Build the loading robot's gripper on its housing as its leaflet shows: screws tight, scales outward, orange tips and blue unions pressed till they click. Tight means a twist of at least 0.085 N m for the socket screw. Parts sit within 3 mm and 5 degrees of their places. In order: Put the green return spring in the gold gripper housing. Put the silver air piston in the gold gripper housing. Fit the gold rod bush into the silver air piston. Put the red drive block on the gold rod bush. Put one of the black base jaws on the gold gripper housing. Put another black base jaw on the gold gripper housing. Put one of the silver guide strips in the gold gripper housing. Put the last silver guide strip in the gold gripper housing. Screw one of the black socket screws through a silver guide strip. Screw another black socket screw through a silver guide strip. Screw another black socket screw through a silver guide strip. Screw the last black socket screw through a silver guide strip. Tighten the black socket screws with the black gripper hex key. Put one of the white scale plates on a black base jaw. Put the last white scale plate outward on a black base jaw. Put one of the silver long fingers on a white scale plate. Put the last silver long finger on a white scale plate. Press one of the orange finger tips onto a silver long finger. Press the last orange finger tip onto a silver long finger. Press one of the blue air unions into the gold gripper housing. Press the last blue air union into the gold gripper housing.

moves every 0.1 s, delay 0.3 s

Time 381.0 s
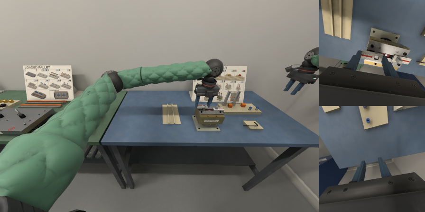C535 R710583402500600500502500600036e678542279 L563592378500600500600500500059e438553381

L499511499
L499507500
L498503499
L498500499
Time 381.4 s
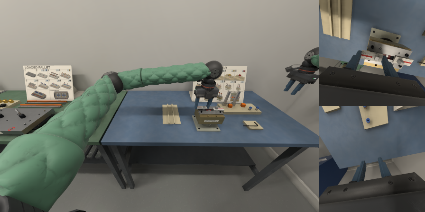C535 R710583402500600500502500600036e678542279 L563595378500600500600500500059e438555381

hold
hold
L499498499500500500510
L499498499500500500509
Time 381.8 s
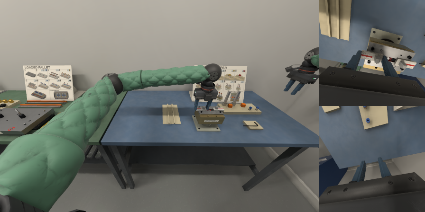C535 R710583402500600500502500600036e678542278 L563597378500600500600500500059e437556381

hold
hold
hold
hold
L499499499
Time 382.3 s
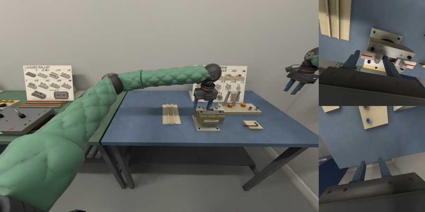C535 R710583402500600500502500600036e678542279 L563597378500600500600500500068e438556381

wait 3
R493494500 L499491499
R486490502 L499482499
R473488505 L496469499
R460488507 L493457500e502479500
R452490509e491500517 L486452500e496472499
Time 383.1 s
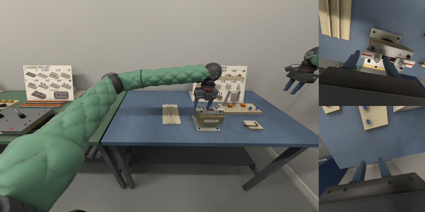C535 R708582402500600500502500600036e678542278 L563595378500600500600500500068e438556381

R447492510 L478450501e485459496
R445497511 L466458502e474466494
R445494512 L459462503e467479494
R446497511 L451478503e462496495
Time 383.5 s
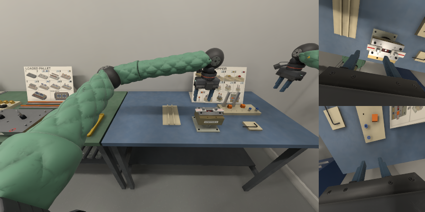C535 R691579406500600500502500600036e678540280 L559578378500600500600500500068e436546381

R445498511 L447486504e457502493
R446499511 L446496504e455507491
R447501511e483502526 L445503504e453512490
R446500511500500500500 L445508504e453514488
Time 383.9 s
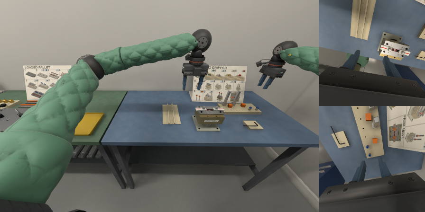C535 R667577412500600500502500600036e675540285 L540564380500600500600500500068e419535377

R448502510 L448514503e455516487
R451505509 L454518502
R456507509 L460519502
R471509506 L472518501
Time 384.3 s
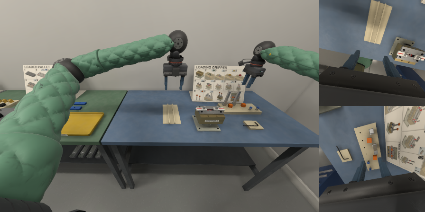C535 R644578417500600500502500600036e671539292 L517566382500600500600500500068e397537372

R483507503 L485513501
R494503500 L496506500
L499500499
R500498498
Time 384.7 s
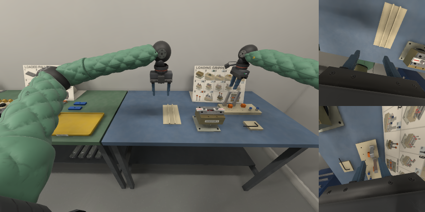C535 R629582421500600500502500600036e666541299 L503575383500600500600500500068e381544366

hold
hold
hold
R500499499 L500499499
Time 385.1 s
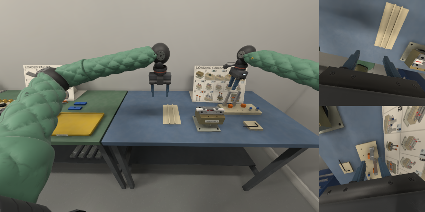C535 R628583421500600500502500600036e666541300 L502576383500600500600500500068e379545365

hold
R500499499
hold
hold
hold
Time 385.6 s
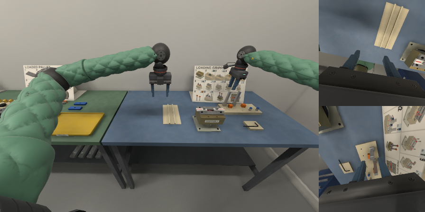C535 R628583421500600500502500600036e666541300 L502576383500600500600500500068e380545365

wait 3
R499506499
R499514500
R499519500 L500499499
R499520500
R499522499
R500521499
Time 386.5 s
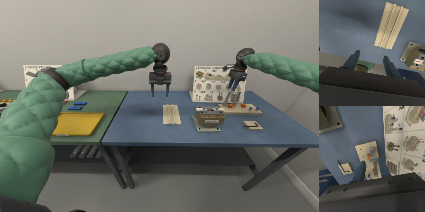C535 R628586421500600500502500600036e666543300 L502576383500600500600500500068e380545365

R500513499
R499505498
hold
hold
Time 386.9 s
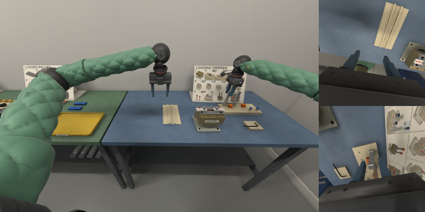C535 R628597421500600500502500600036e666547300 L502576383500600500600500500068e380545365

hold
hold
R499499500500500500464
hold
R499498499
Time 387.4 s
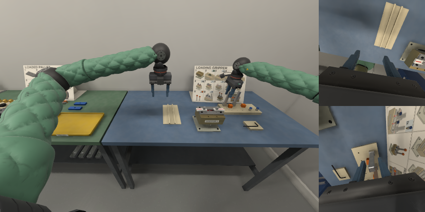C535 R628599421500600500502500600036e667548300 L502576383500600500600500500068e380545365

hold
hold
hold
hold
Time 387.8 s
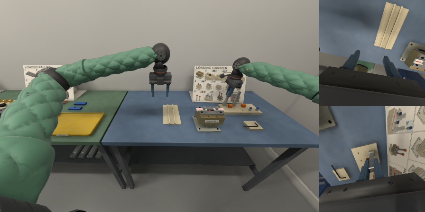C535 R628599421500600500502500600013e666548300 L502576383500600500600500500068e380545365

hold
R500492499
R499484499
R498472498
R496462496
R484461488
R470468478
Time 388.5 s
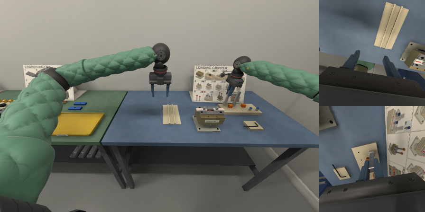C535 R628596421500600500502500600013e666547300 L502576383500600500600500500068e380545365

R463474473
R461478472e498491501
R460481471
R461482471
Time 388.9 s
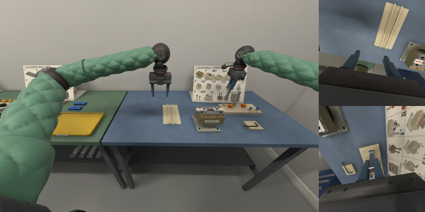C535 R621581416500600500502500600013e667541298 L502576383500600500600500500068e380545365

R461483471
R460483471
R458484470
R458486469
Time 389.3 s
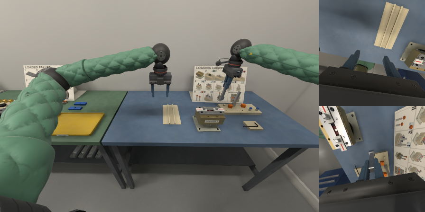C535 R604573404500600500502500600013e668537296 L502577384500600500600500500068e380545366

R459487470e492493508
R460488470
R461491471
R466496475
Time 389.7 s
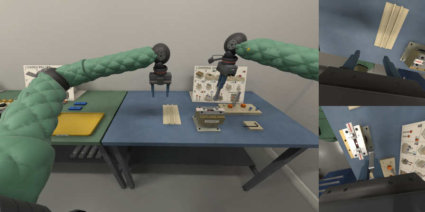C535 R587567391500600500502500600013e667534296 L502577384500600500600500500068e380545366

R477503483
R489507491
R497505496
hold
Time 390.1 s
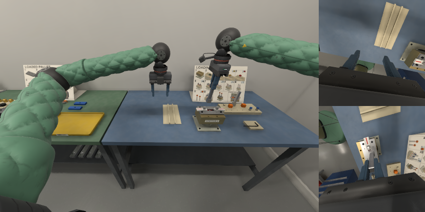C535 R571563380500600500502500600013e665530299 L502576384500600500600500500068e380545366

hold
R499498499
hold
hold
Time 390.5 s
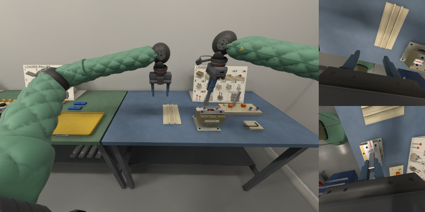C535 R568565378500600500502500600013e664531299 L502576384500600500600500500068e380545366

hold
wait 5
R500503499500500499500
R499507499
R499506499
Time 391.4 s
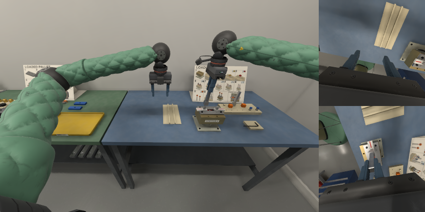C535 R568565378500600500502500600013e664531300 L502576384500600500600500500068e380545366

R500504499
R500503498
R500503498
R500502499
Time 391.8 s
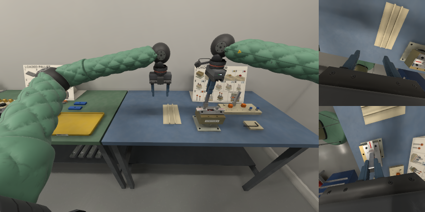C535 R568568378501600500502500600013e664532300 L502576384500600500600500500068e380545366

hold
hold
hold
R500504499
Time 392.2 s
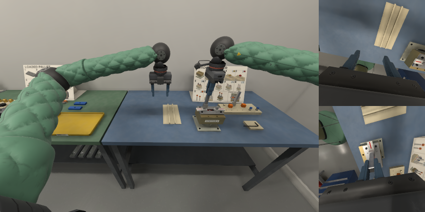C535 R568570378501600500502500600013e665533300 L502576384500600500600500500068e380545366

R500510499
R500507499
hold
hold
R500499498500500500515
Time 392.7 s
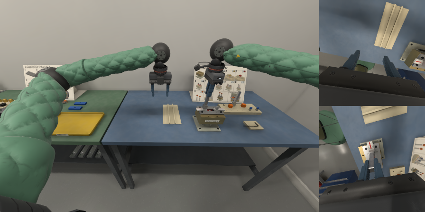C535 R568573378501600500502500600013e665534300 L502576384500600500600500500068e380545366

hold
hold
hold
hold
hold
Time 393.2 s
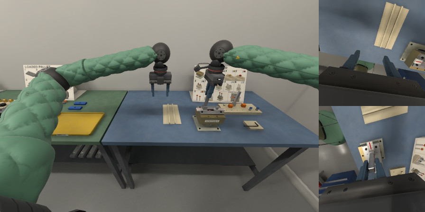C535 R568573378501600500502500600019e665534300 L502576384500600500600500500068e380545366

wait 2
R499492499500500500508
R500485499
R501473500
R505465502e495485502
R520475510
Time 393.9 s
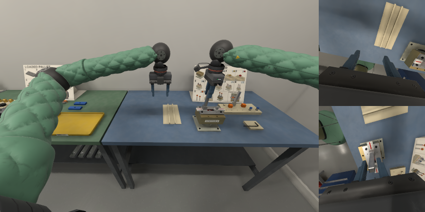C535 R568572378501600499502501600032e665534300 L502576384500600500600500500068e380545366

R537492519
R546502523
R546505524
R544507523
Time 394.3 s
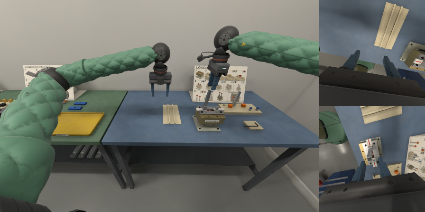C535 R572561380501600500502500600036e665529299 L502576384500600500600500500068e381545366

R542507522
R543508523
R542509523
R543510523
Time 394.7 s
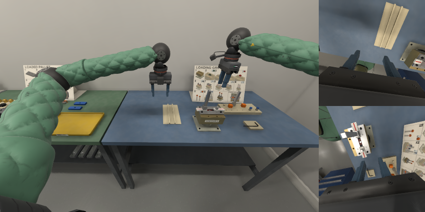C535 R589563390500600499502501600036e668532294 L502576384500600500600500500068e380545366

R542511523e498506504
R543512523
R543512523
R542513523
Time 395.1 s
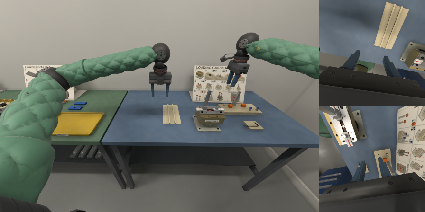C535 R611568402500600499502501600036e670536293 L502576384500600500600500500068e380545366

R540513522
R536515520
R531515517
R521513512
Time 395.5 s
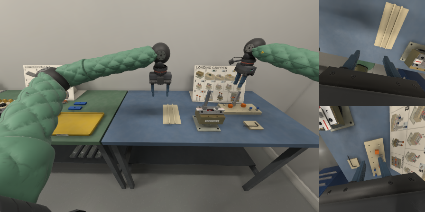C535 R630574412500600499502501600036e670538293 L502576384500600500600500500068e380545366

R511509506501500500500
R503504502
hold
R498498499
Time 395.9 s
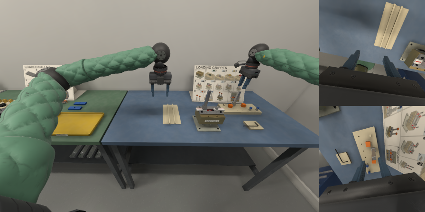C535 R644581420500600499502501600036e668541296 L502576383500600500600500500068e380545365

hold
hold
hold
R498498499
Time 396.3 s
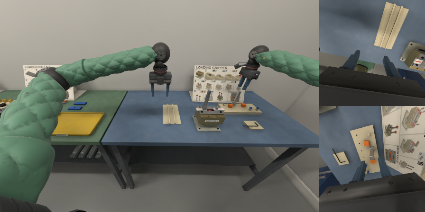C535 R646583421500600500502500600036e669542296 L502576383500600500600500500068e380545365

hold
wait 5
R499506500
R498514501
R498519500
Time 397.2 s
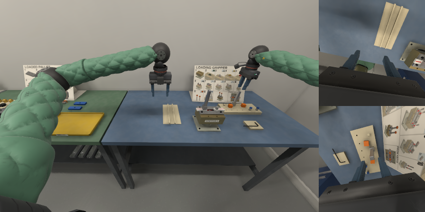C535 R645583421500600500502500600036e669542296 L502576383500600500600500500068e380545365

R499520499
R499521499
R499520499
R499513499
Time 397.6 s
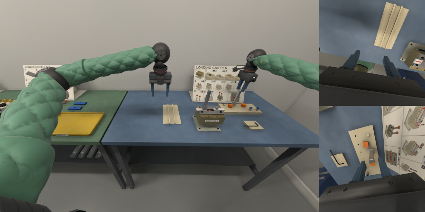C535 R645589421500600500502500600036e669545296 L502576383500600500600500500068e380545365

R499505499
R498500499
hold
hold
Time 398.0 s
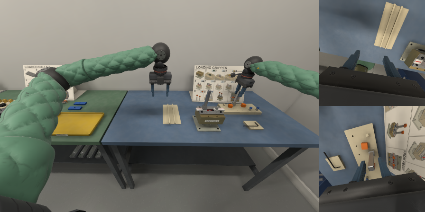C535 R645598421500600500502500600036e669549296 L502576383500600500600500500068e380545365

hold
R499498498500500500464
hold
hold
hold
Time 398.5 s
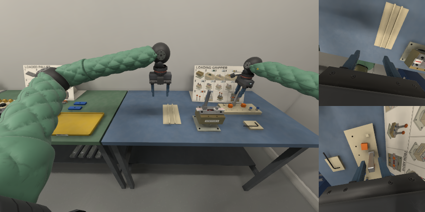C535 R645598421500600500502500600036e669549296 L502576383500600500600500500068e380545365

hold
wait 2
R499492499
R499484499
R498472499e493489509
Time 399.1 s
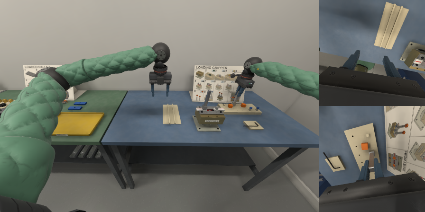C535 R645598421500600500502500600013e669549296 L502576383500600500600500500068e380545365

R495463497e492485508
R484463487
R471469478
R464471474
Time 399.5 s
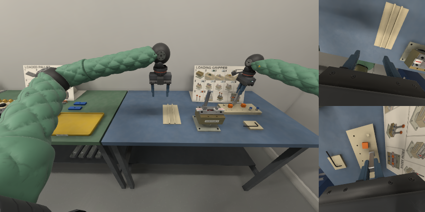C535 R645593421500600500502500600013e669547296 L502577383500600500600500500068e380545365

R462477471
R462480471
R461482472
R460483471
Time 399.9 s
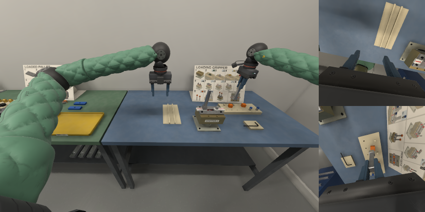C535 R634578413500600500502500600013e671540292 L502576383500600500600500500068e380545365

R460483470e498493501
R461484471
R460485470
R460486470500501500500
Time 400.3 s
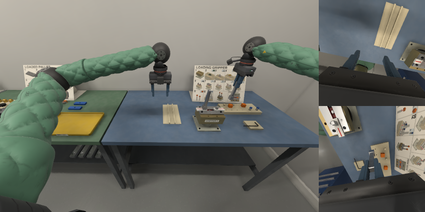C535 R617571401500600500502500600013e673537289 L502576384500600500600500500068e380545366

R460488470
R462492472
R466496475
R478502483
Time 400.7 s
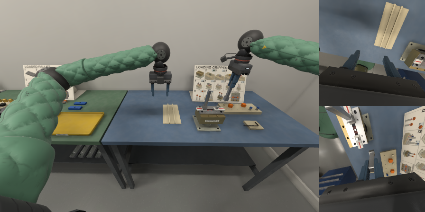C535 R600564388501600501503499600013e673533287 L502575384500600500600500500068e380545366

R489506492
R496505497
hold
hold
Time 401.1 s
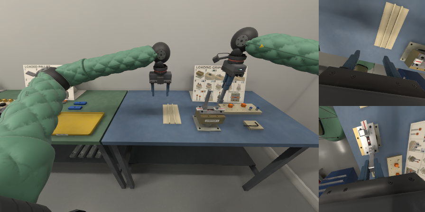C535 R587563378501600501503499600013e673532289 L502576384500600500600500500068e380545366

hold
hold
hold
hold
hold
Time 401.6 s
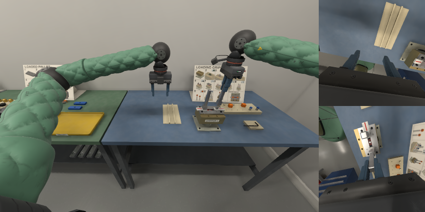C535 R586565378500600500503500600013e672533289 L502576384500600500600500500068e380545366

hold
R500498499
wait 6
R500503498
R500507498
R500506499
R500503499500500499500
